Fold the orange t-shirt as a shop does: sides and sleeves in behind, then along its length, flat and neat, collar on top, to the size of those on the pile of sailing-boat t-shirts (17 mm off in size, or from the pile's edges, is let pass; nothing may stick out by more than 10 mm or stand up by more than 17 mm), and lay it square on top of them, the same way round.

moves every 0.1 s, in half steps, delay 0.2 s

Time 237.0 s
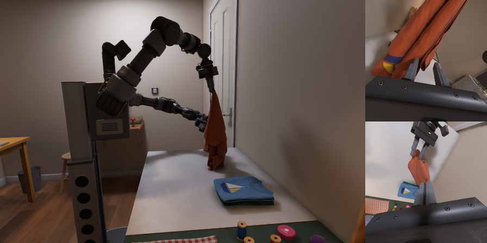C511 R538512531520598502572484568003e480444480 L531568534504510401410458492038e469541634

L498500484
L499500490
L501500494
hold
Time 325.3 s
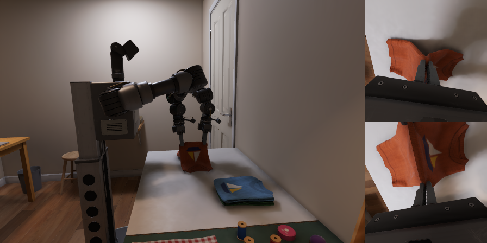C511 R495589542510599501512500401004e511492492 L528589546490600499513500401007e501496593

R500446500 L500444500e490464499
R502442500 L500444500e488462498
R500440500 L500440498e482450496
R500440498e479444487 L500438500e479442491
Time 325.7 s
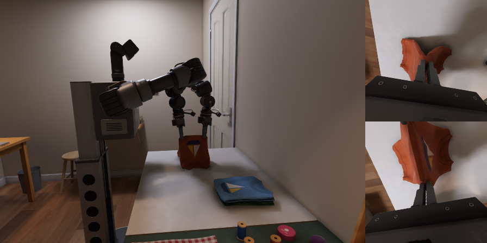C511 R495578541510599501512500401004e509483489 L528578546490600499513500401007e499488593

R500440498e469430488 L498440500e479448491
R500444500e471438486 L498446500
R500450500 L500450498
R502458498500498500500 L502458500500498500500
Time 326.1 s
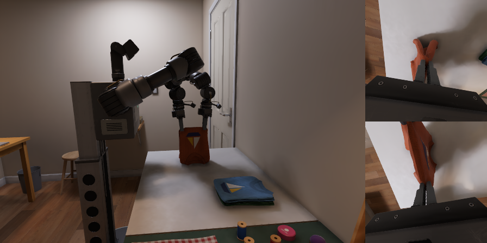C511 R495566541510599501512500401004e504471486 L528566545490600499513500401007e495478592

R502468496500496500500 L502468500500496500500
R503472492498492500500 L504470502500492500500
R505472491498486500500 L503472506500486500500e488478502
R508474487498480500500 L501474510498480500500e487476508
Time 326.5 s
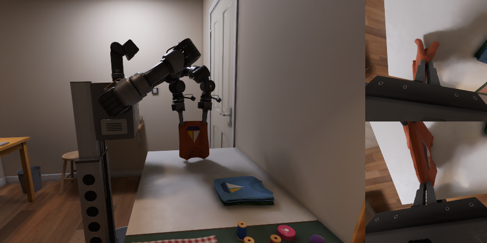C511 R495558541510599501514500401004e502466483 L528557545491600499514500401007e493473591

R510478483500476500500 L500476512498476500500e488482515
R512480481498472500500 L502480512498472500500e494490519
R513480479498468500500 L502480512498468500500
R515482478498466500500 L500484512498466500500
